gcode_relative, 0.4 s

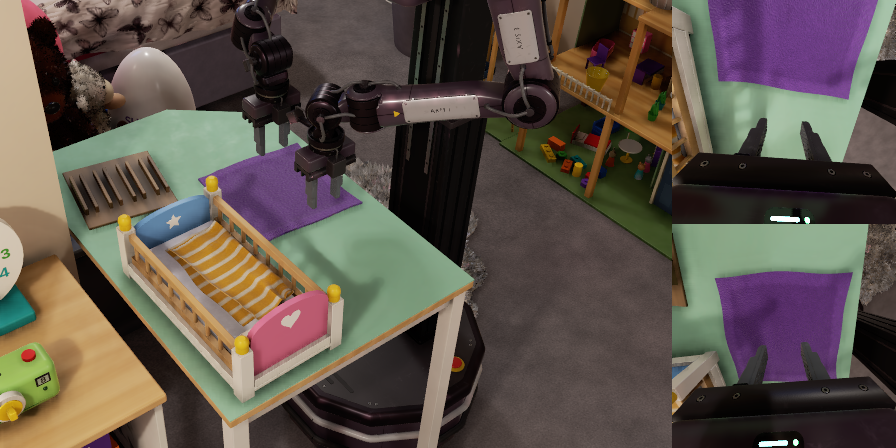R 226 -144 853, 1 0 -100, -100 1 -1, 45. L 230 36 838, 0 0 -100, -100 1 0, 45. Base. Camera 1088 1102 1964, -48 -58 -66, -79 62 4

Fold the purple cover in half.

T1 G91 G1 X-74.1 Y-39.8 Z-30.5 A0.0 B0.1 C-0.5 S45.2
T2 G91 G1 X-74.5 Y-41.5 Z-20.3 A0.2 B0.0 C-0.4 S45.5
